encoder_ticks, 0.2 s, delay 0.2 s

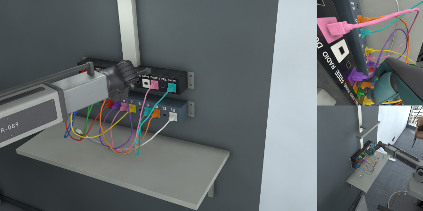R joints 16 89 132 51 -71 111, 778 -22 265, 69 73 0, -8 7 -99, 0, tips 13 38 123, 16 61 122, 7 33 70, -8 29 64, -17 31 56. Torso joints 688. Base. Camera -254 -810 820, 76 45 -46, 49 -87 -5
2227,3061,132,2629,1239,3315,0,13,38,123,16,61,122,7,33,70,-8,29,64,-17,31,56,688,0,0,2048

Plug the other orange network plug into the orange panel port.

2225,3061,137,2629,1240,3316,0,18,62,111,20,38,114,7,33,70,-9,29,63,-17,31,57,688,0,0,2048
